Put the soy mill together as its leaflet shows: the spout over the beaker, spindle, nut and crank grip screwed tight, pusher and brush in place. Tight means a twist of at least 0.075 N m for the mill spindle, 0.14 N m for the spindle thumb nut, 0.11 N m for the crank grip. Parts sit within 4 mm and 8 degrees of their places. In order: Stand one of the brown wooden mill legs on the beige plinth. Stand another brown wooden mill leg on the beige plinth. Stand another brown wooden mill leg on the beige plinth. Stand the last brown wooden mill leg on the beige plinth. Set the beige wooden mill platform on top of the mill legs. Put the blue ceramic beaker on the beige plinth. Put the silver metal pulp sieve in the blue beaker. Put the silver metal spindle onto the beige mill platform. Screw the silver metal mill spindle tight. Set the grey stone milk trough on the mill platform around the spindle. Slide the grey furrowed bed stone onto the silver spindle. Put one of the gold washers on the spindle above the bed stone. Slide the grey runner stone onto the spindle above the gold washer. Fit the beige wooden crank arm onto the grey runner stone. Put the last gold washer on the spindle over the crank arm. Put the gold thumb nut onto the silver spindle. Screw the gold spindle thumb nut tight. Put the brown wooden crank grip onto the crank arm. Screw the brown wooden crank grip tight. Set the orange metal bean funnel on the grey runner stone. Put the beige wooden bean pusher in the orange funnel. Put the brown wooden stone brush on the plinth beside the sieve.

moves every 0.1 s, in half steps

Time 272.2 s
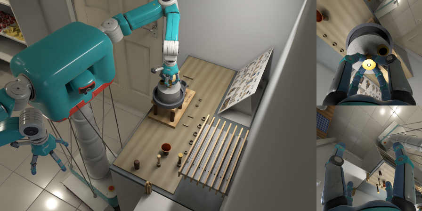C549 R404728382499600501561500580126t500427623i572500623m500572623r428500623e336694369 L517754508501600500409501542023t500518622i518500622m500482623r482500623e515688579

L496498502503550499500
L497498501501538498500
L499500502500530500500
L498498503500524500500
L497498501500518500500
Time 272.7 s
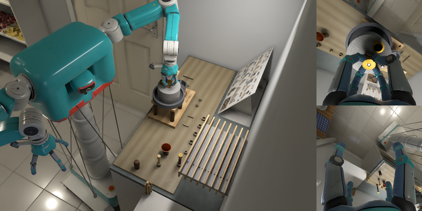C549 R404729382499600501561500580126t500427623i572500623m500572623r428500623e336694369 L517754508501600500427501568023t500518622i518500622m500482623r482500623e515689579

L497500501500510500500
hold
hold
L499498502500510500500
L499498502500520500500e498494499
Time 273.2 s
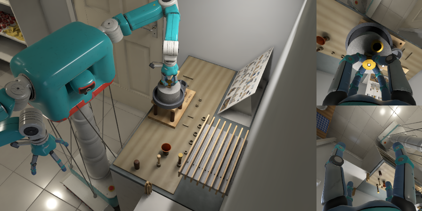C549 R404729382499600501561500580126t500427623i572500623m500572623r428500623e336694369 L517754508501600500433501574023t500518622i518500622m500482623r482500623e515689579

L497500501500522500500
L497498501500524500500
L499498502500526500500
L499498502500524500500
L496498502500524500500
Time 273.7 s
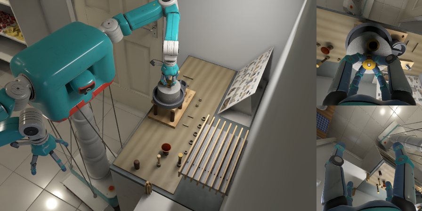C549 R404729382499600501561500580126t500427623i572500623m500572623r428500623e336694369 L517754508501600500451501587023t500518622i518500622m500482623r482500623e515688579

L497498501500522500500
L497500501500514500500
L497498501500506500500
hold
hold
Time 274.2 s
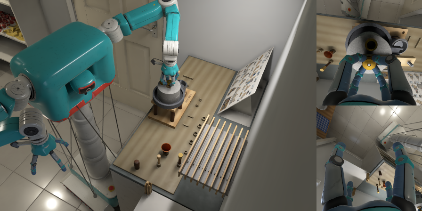C549 R404729382499600501561500580126t500427623i572500623m500572623r428500623e336694369 L517754508501600500459501591023t500518622i518500622m500482623r482500623e515689579

L496500502500508500500
L496500502500516500500
L499500502500520500500
L499502502500518500500
L497502501500512500500
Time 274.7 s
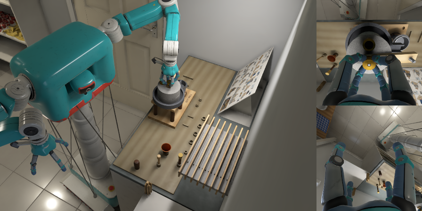C549 R404729382499600501561500580126t500427623i572500623m500572623r428500623e336694369 L517754508501600500471501596022t500517622i518500622m500482623r482500623e515689579

hold
hold
L499498502500500500500
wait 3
L499498502500500500500
hold
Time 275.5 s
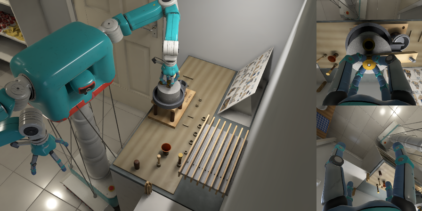C549 R404729382499600501561500580126t500427623i572500623m500572623r428500623e336694369 L517754508501600500471501596022t500517622i518500622m500482623r482500623e515689579

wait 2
Lt500487493i478499487m499523487r523499487
Lt500494497i489500495m500512495r511500495
L497500501500504500500t500501500i500500501m500500501r500500501
Lt500502500i501500500m500498500r499500500
Lt500503500i503500500m500497500r498500500
Lt500503500i504500499m500497499r497500499
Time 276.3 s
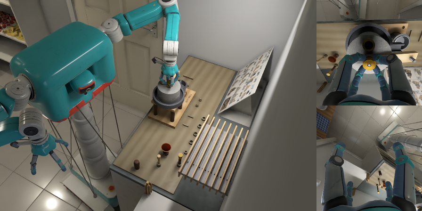C549 R404729382499600501561500580126t500427623i572500623m500572623r428500623e336694369 L517754508501600500472501596027t500520622i520500623m500479623r480500624e515689579

Lt500507501i508500500m500492500r492500500
Lm500493500r491500500
Lt500505501r494500500
hold
hold
Lt500501500i501500500
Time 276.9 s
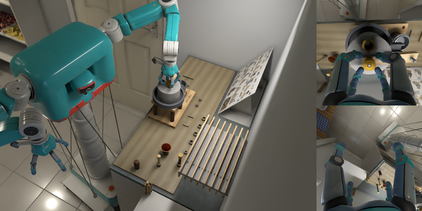C549 R404729382499600501561500580126t500427623i572500623m500572623r428500623e336694369 L517755508501600500472500596042t500527623i527500623m500472623r472500623e515689579

hold
L499486502
L499468502500498500500t500501500i501500500m500499500
L494462491500496500500t500502500i502500500m500498500r499500500
L487466477500492500500
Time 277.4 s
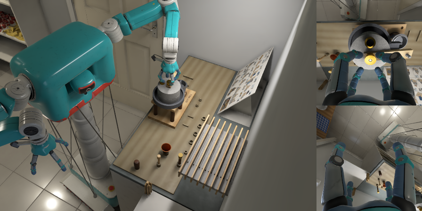C549 R404728382499600501561500580126t500427623i572500623m500572623r428500623e336694369 L516749506501600500470501595045t500529623i529500623m500471623r471500623e515687579

L479482457500484500500m500499500
L470504434500474500500r499500500
L464522421500468500500
L460534416500462500500e519510404
L460540416500456500500e512512400
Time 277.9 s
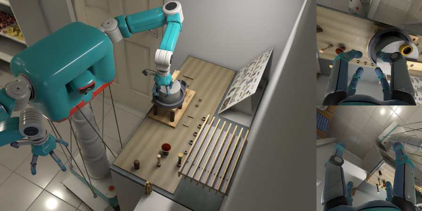C549 R404729382499600501561500580126t500427623i572500623m500572623r428500623e336694369 L507753486501600501444500583046t500530623i530500623m500470623r470500623e520689559

L459542417500452500500e507518401
L459542417498450499500
L460544416498448499500
L459544417497448501500
L459542417497448501500
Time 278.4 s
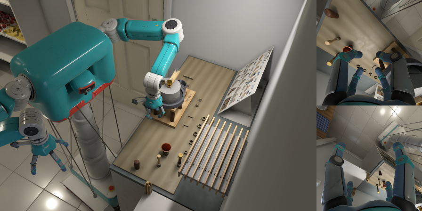C549 R404729382499600501561500580126t500427623i572500623m500572623r428500623e336694369 L497766463500600501412500547046t500530623i530500623m500470623r470500623e519695532

L461542418498446499500
L462544417498446499500
L460544416498450499500
L459542417498452499500
L461542418498454499500e447534421
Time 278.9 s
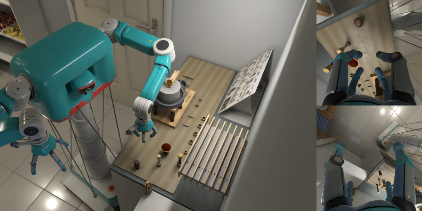C549 R404729382499600501561500580126t500427623i572500623m500572623r428500623e336694369 L486779439500600501400500500046t500530623i530500623m500470623r470500623e509705507

L461544418497458501500e439532423
L463548422497464501500e434540429
L466552429498470499500e430548439
L474552449497478498500e442546454
L486544471498488499500e461540476
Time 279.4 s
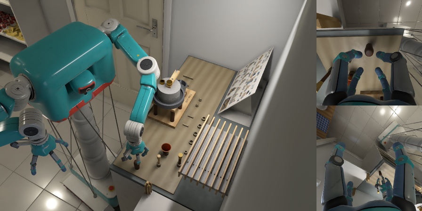C549 R404729382499600501561500580126t500427623i572500623m500572623r428500623e336694369 L478793421500600500404500471046t500530623i530500623m500470623r470500623e491716489

L495528489498494499500
L497510498
hold
L500496500
hold
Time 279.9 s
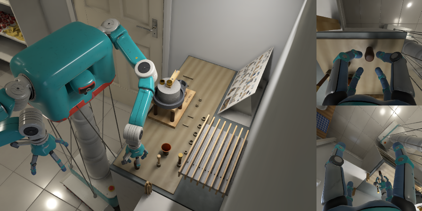C549 R404729382499600501561500580126t500427623i572500623m500572623r428500623e336694369 L477796420500600500405500469046t500530623i530500623m500470623r470500623e488720487

L501506503
L501518503
L499530502
L499536502499500502500t500499500m500501500r501500500
L498534503t500495500i495500500m500505500r505500500
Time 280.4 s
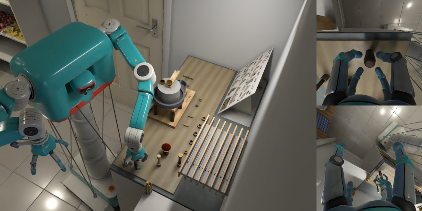C549 R404729382499600501561500580126t500427623i572500623m500572623r428500623e336694369 L477804420500600500405499469046t500529623i530500623m500471623r471500623e487724487

L499528502500502500500
L499516502t500495500m500505500r505500500
L497504501500500500500t500495500i495500500m500505500r505500500
Lt500495500i495500500m500505500r505500500
Lt500495500m500505500r505500500
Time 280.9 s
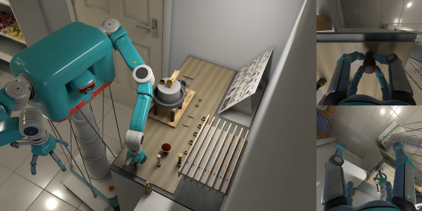C549 R404729382499600501561500580126t500427623i572500623m500572623r428500623e336694369 L477807420500600500405499470030t500521623i523500623m500478623r478500623e485727487

Lt500495500i495500500m500505500r506500500
Lt500495500i495500500m500505500r506500500
Lt500500499i495500500m500501500r501500500
Lt500496498i495500498m500506497r506500497
Lt500489495i486500493m500516492r516500492
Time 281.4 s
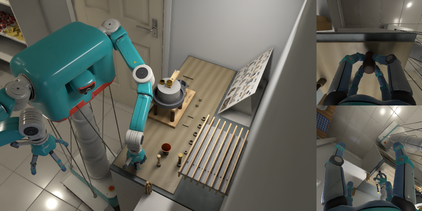C549 R404729382499600501561500580126t500427623i572500623m500572623r428500623e336694369 L477807420500600500405499470025t500519623i519500623m500480623r481500624e486727487

Lt500484492i480500488m500523488r523500487
Lt500487494i484500491m500518491r519500490
L499484502500498500500i484500492r518500491
L501464503500494500500
L503440509500486500500
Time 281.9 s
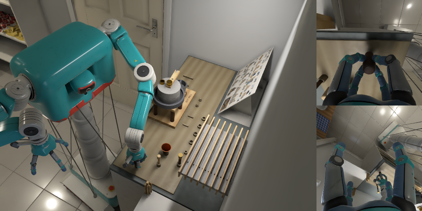C549 R404729382499600501561500580126t500427623i572500623m500572623r428500623e336694369 L478802420500600500406500466023t500518623i518500622m500481623r482500623e487725487

L508418520500476500500
L514408536500468500500
L520410549500464500500t500487494i483500492m500518491r519500491
L526416561500458500500
L531424572502454501500t500486493i481500490m500521489r521500489
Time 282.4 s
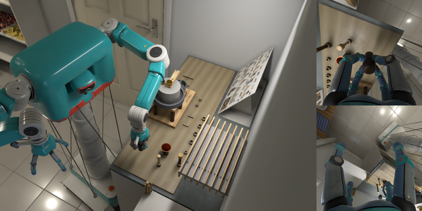C549 R404729382499600501561500580126t500427623i572500623m500572623r428500623e336694369 L483779433500600499422500437023t500518623i518500623m500481623r482500623e502707498

L534432578502450501500t500484491i479500488m500523487r523500486
L536438582502448501500t500483491i478500487m500524486r524500486
L537444585502446501500
L536448587500444500500
L537448588500442500500e527450588
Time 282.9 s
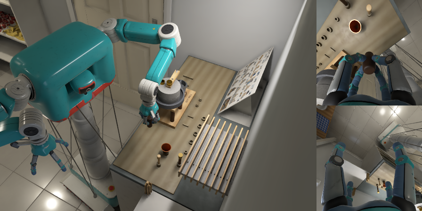C549 R404729382499600501561500580126t500427623i572500623m500572623r428500623e336694369 L494763456500600499464499407023t500518623i518500622m500481623r482500623e515694520

L537448588502440501500e521454591
L538450586502440501500
L538450586500440500500
L537448588500440500500t500486493i481500490m499520489r521500489
L539448589502442501500t500488495i485500493m499517492r517500492
